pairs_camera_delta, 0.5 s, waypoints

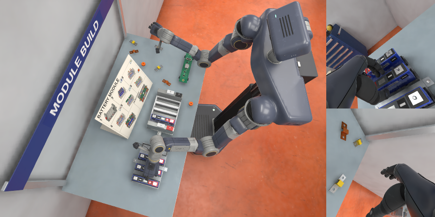R -26 -509 1335, 28 -27 92, -87 -48 12, 96, tips 15 -13 123, 21 106 124, 4 106 125, -13 107 122, -28 104 102. L -81 338 1093, -5 33 94, 26 -91 33, 38, tips 15 -20 124, 24 -73 125, 7 -73 125, -10 -40 66, -22 -39 59. Base. Camera 1244, 5 -33 -94

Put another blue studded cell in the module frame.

R: position x=+0 y=+0 z=+0 thumb thumb_x=+0 thumb_y=+0 thumb_z=+0 index index_x=+0 index_y=+0 index_z=+0 middle middle_x=+0 middle_y=+0 middle_z=+0 ring ring_x=+0 ring_y=+0 ring_z=+0 little little_x=+0 little_y=+0 little_z=+0 | L: position x=+0 y=+1 z=+2 rotation rx=+0.0 ry=-0.2 rz=-0.3 grip=-9 thumb thumb_x=+0 thumb_y=-5 thumb_z=+0 index index_x=+0 index_y=+4 index_z=+0 middle middle_x=+0 middle_y=+5 middle_z=+0 ring ring_x=+0 ring_y=+0 ring_z=+0 little little_x=+0 little_y=+0 little_z=+0 | base forward=+0 left=+0 turn_left=+0.0
